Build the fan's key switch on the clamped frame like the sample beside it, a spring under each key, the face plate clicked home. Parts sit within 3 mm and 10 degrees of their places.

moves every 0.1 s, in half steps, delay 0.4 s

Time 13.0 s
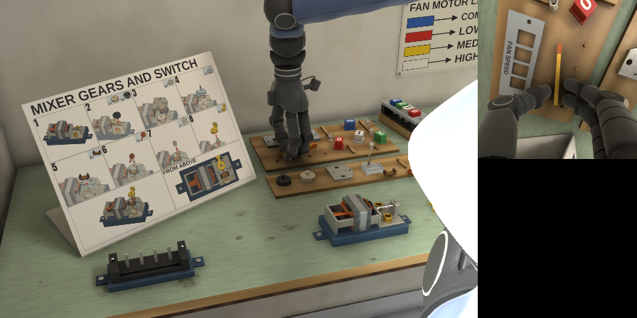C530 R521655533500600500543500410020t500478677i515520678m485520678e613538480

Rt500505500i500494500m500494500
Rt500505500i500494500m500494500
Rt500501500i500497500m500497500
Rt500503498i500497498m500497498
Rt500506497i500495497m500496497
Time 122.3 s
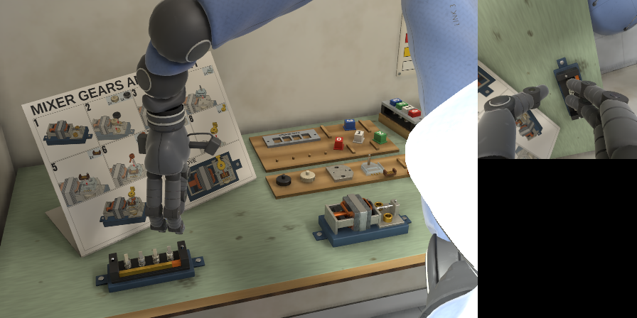C530 R465637448494600503482502402030t500473677i515526678m485525678e568523477

R570496564518514508500
R566498558517514507500
R560498555514512502500
R557498552511510499500e556540501
R557496553511512499500e564504476
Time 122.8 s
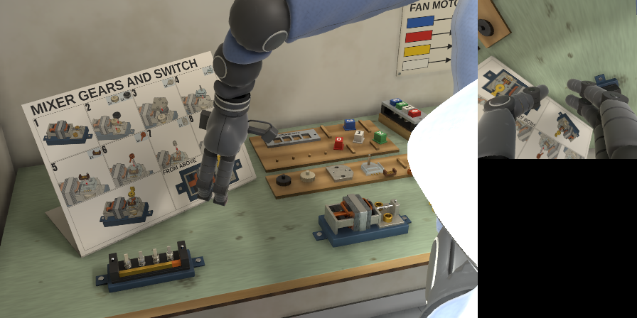C530 R485636467481596519471513405030t500473677i515526678m485526678e599540486

R559496554510512501500e572470449
R560494555512512502500e575446429
R566496563514514502500e574458431
R578496573516516503500e578494447
R586496581518518503500e580520460
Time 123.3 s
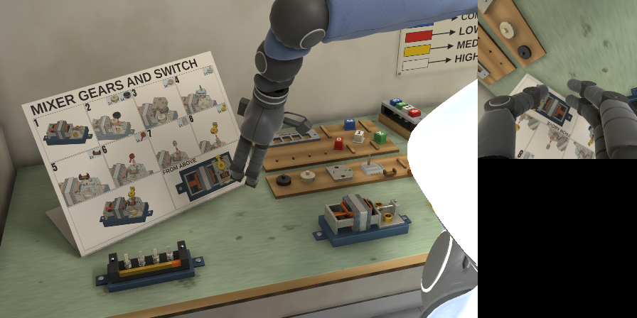C530 R500636483481593530460521411030t500473677i515526678m485526678e617551486

R591496585522518503500e579526462
R591496585522518503500e571522460
R591496585515518500500
R589494584497518495500e545496457
R584494585473516492500e514464456
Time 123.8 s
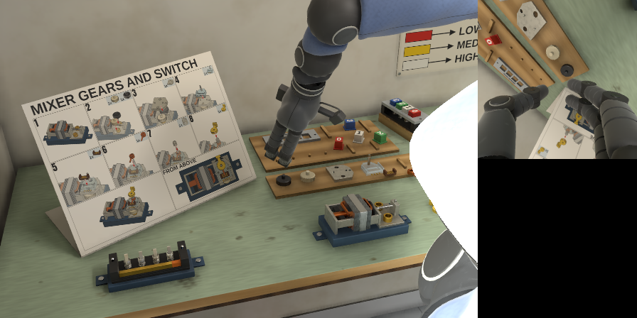C530 R519636502483588544448530420030t500473677i515526678m485526678e638545471

R580492586455514490500e487462481
R575492582448512492500
R570500578449512495500
R567506573455512496500
R560514563463510497500e441490542
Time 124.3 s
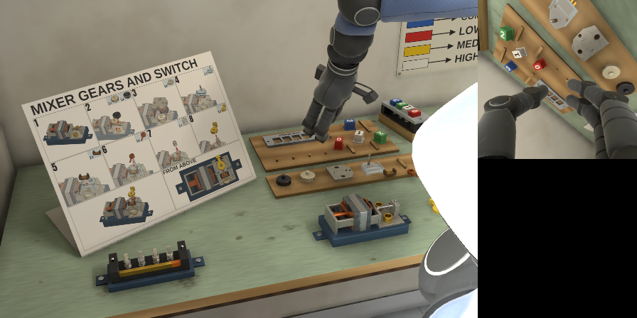C530 R543636526492591540438527427030t500473677i515526678m485526678e651545459

R547524550475508499500e438472524
R535532534486506498500e445462510
R520532517e463474505
R509526505e487496508
Re498508508
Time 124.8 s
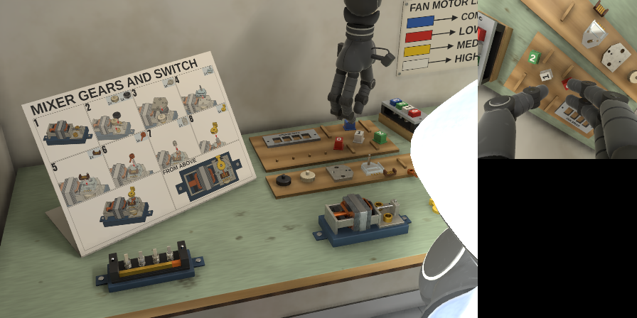C530 R562639546497600498431496428030t500473677i515526678m485526678e638539466

hold
hold
hold
R501498498
hold
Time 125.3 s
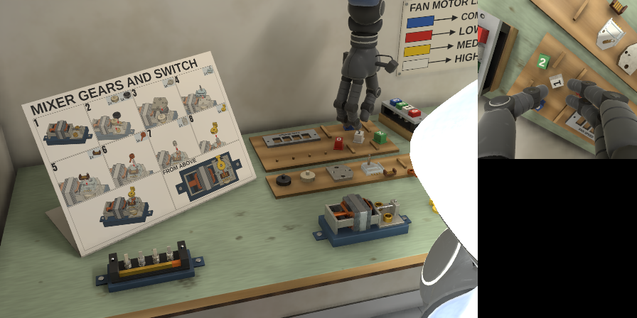C530 R564645548498600496430495429030t500473677i515526678m485526678e633535466

hold
R501498498
hold
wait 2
R499504496500502500500
R497510495
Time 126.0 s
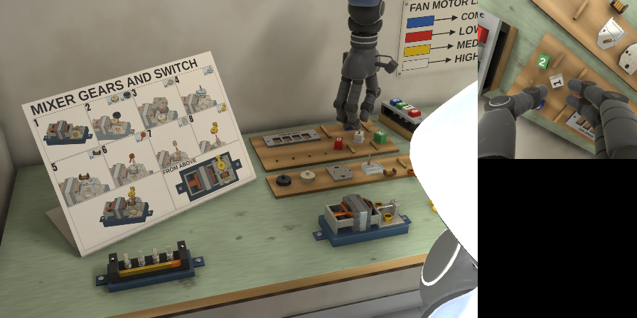C530 R564646548498600496430496429030t500473677i515526678m485526678e633535466

R497516497500502500500
R499518497
R501518498
R503514499
R503510499
R501508498
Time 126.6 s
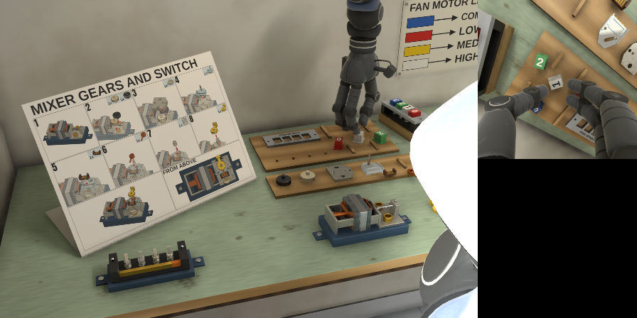C530 R564649548498600496429496430030t500473677i515526678m485526678e634537467

hold
hold
hold
hold
hold
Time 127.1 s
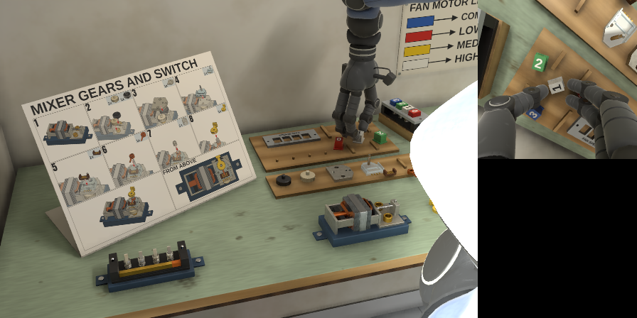C530 R564653548498600496429496430030t500473677i515526678m485526678e635539468

R501496498
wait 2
Rt500507500i500492500
hold
Ri500492500
Ri500494500
Rt500502499i500491499
Rt500504499i500490498
Rt500505498i500489497
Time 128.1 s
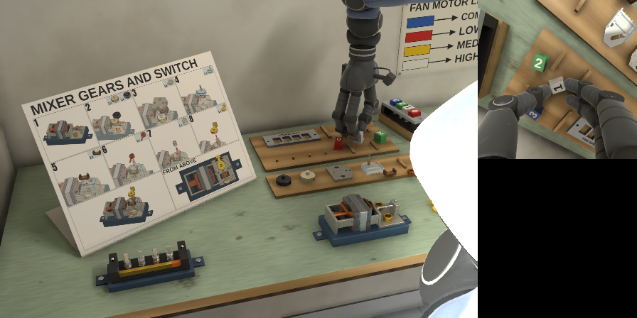C530 R564653548498600496429496430021t500479677i515520679m485526678e634539468

Rt500507498i500487496
Rt500509497i500487495
Rt500510496
hold
hold
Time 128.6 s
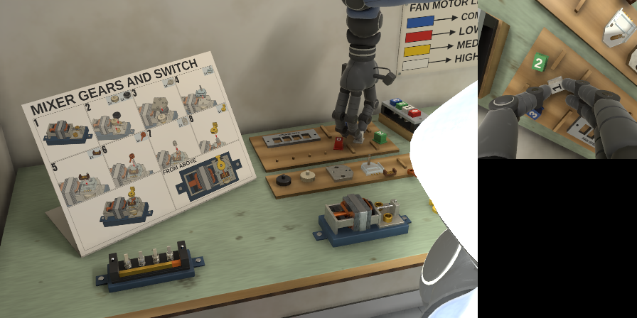C530 R564652548498600496429496430020t500478677i515516679m485526678e634539468

R499474496
R496452492
R482438478506498500500
R460438460515494500500
R438450437529490501500
R423466419543488503500
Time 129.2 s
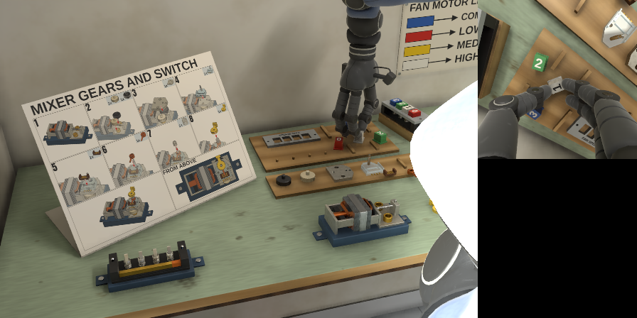C530 R564650548498600496429496430019t500479676i515516679m485526678e634537467

R417480411553488506500
R419490412556488509500
R413496410553486510500e534536504
R407494408544484512500e513544531
R405492409522484509500
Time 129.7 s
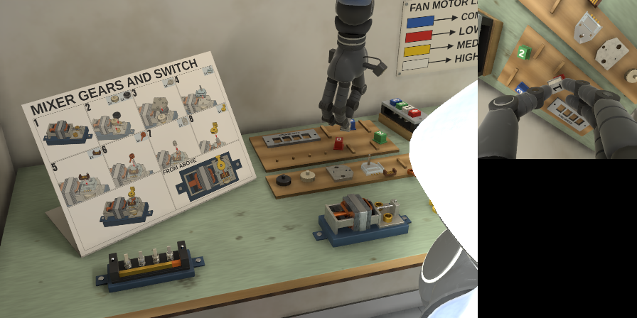C530 R551638536497599516433510426019t500479676i515517679m485526678e640532458

R405490409499484504500
R402490411485482500500
R402490413479482500500
R404490411479482500500
R405490409484480499500e426478529
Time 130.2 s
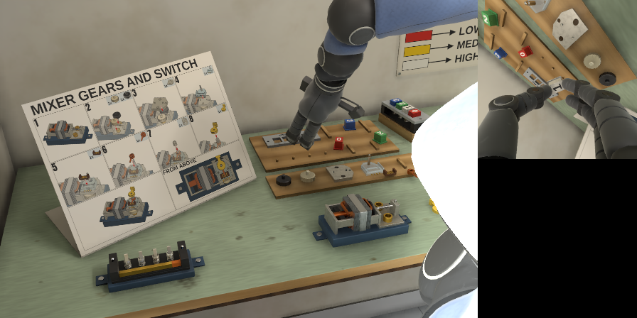C530 R528636513485583554440536428019t500479676i515517679m485526678e643535458

R403490409485480500500e420470521
R403490409485482500500e417470516
R402490411487482500500e416474513
R404490411485482500500e415472509
R407488414481482494500
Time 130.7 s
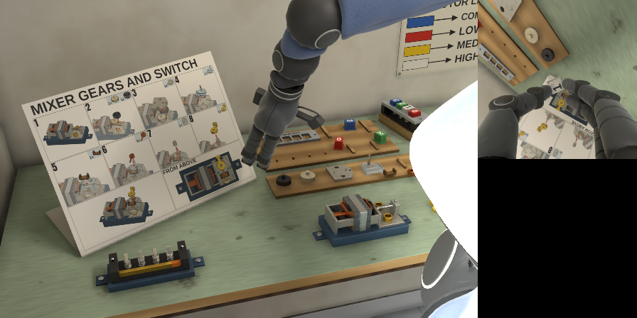C530 R503634489479589540453526416019t500479676i515517679m485526678e624528466

R408488419474484488500
R409488421470484482500
R413490424469484480500t500497501i500503500
R416494427471486478500
R418500428474488477500i500508503
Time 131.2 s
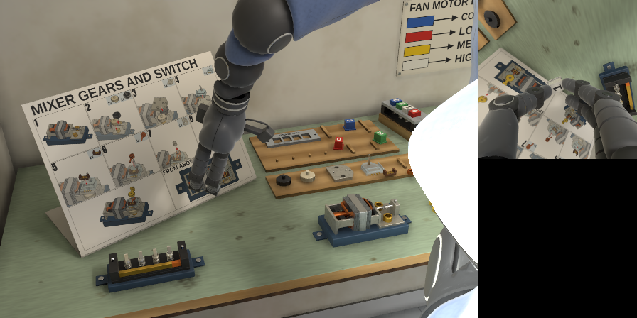C530 R477632465477594526468518407019t500480676i515517679m485526678e597516466

R424510434479490481500e379504500
R441522448487492488500e401536530
R463530465492494493500e431556554
R481534481494496498500e457560558
R492526491e480546544
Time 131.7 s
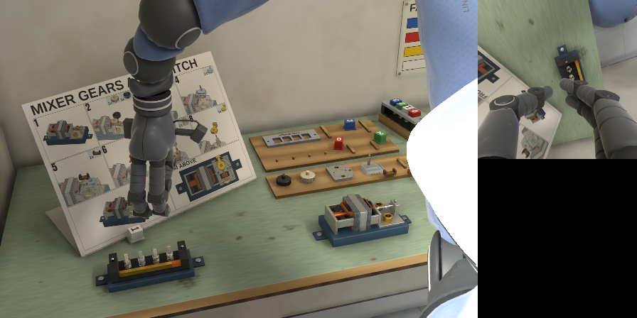C530 R455631445495600501481500402016t500481676i515513677m485526678e564508462

R499510496e493526523
hold
hold
R501498498
hold
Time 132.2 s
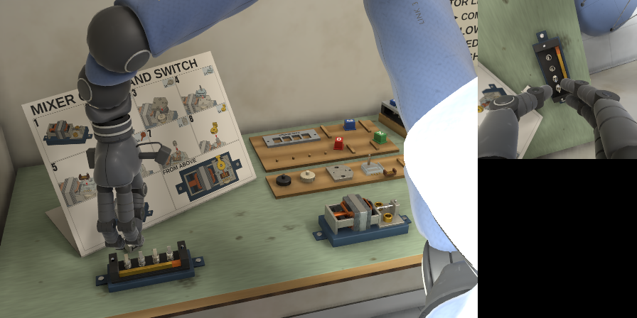C530 R446639437502600494486494401017t500480676i515515678m485526678e547518471

hold
R503498499
hold
hold
R501498498
